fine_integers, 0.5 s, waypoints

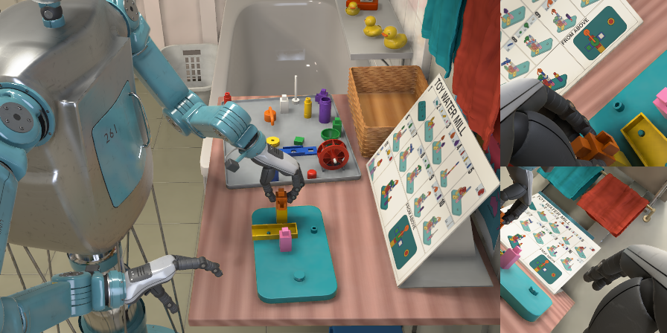R 310 -206 99, 60 30 -74, 66 34 67, 96, tips 15 -12 123, 21 106 124, 4 106 125. L 437 98 89, 0 0 -100, -98 -21 0, 22, tips 15 -27 124, 21 -64 126, 4 -64 125. Base. Camera 578 -925 930, -16 79 -59, 98 18 -4
31000,-20570,9880,13775,22369,8543,9600,1503,-1205,12307,2122,10570,12423,405,10638,12531,43699,9800,8893,-24411,19742,-70,2176,1457,-2723,12398,2074,-6380,12551,392,-6418,12538,0,0,0

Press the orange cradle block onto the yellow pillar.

30989,-20537,9877,13775,22371,8541,9600,1500,-1198,12309,2123,10560,12426,403,10630,12534,43700,10795,12037,-24593,19540,-27,3342,1459,-2189,12362,2076,-7076,12528,394,-7104,12510,14,-2,0
